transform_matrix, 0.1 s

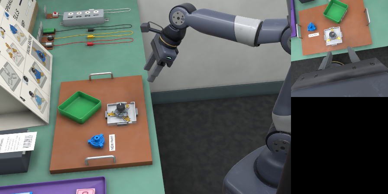R 451 240 163, 26 41 -87, 89 -46 4, 50. Base. Camera -373 848 934, 62 -44 -65, -61 -79 -5
matrix: 0.384 0.887 0.256 0.451 0.786 -0.459 0.413 0.240 0.484 0.043 -0.874 0.163; gripper: 0.050
base: 0.000 0.000 0.000

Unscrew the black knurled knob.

matrix: 0.493 0.852 0.174 0.463 0.817 -0.522 0.244 0.292 0.299 0.022 -0.954 0.140
